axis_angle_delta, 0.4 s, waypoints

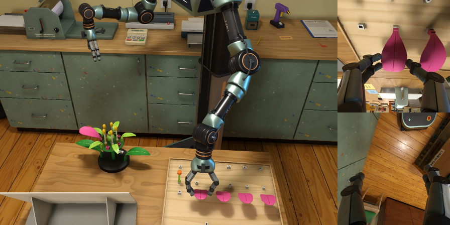R 481 -329 243, 0 0 -100, 0 100 0, 126, tips 0 -75 146, 12 74 147, -12 74 147. L 358 655 93, 19 31 -93, -86 52 0, 51, tips 0 34 146, 12 -34 146, -12 -33 146. Base. Camera 822 1311 1111, -35 -70 -62, -90 44 0

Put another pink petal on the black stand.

right position: 0.0 0.0 0.0
left position: 1.9 -2.0 3.2; rotation: 0.10 0.08 -0.99 0.3; gripper: 3.6; thumb: 0.0 -0.5 -0.1; index: 0.0 0.6 -0.1; middle: 0.0 0.4 0.0
base: 0.0 0.0 0.0
